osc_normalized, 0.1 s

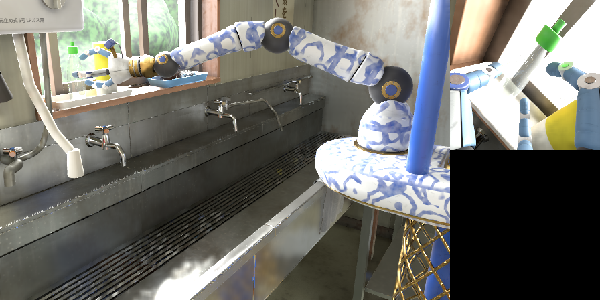R 837 397 552, 88 46 -9, 47 -88 8, 68, tips 0 -42 147, 36 21 147, -37 21 147. Camera -205 1181 716, 54 -78 -31, -82 -57 0

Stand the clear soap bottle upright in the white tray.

[-0.111, -0.044, 0.035, 0.000, 0.000, 0.000, -0.01, 0.000, -0.020, 0.000, 0.016, 0.011, 0.003, -0.013, 0.013, -0.001]
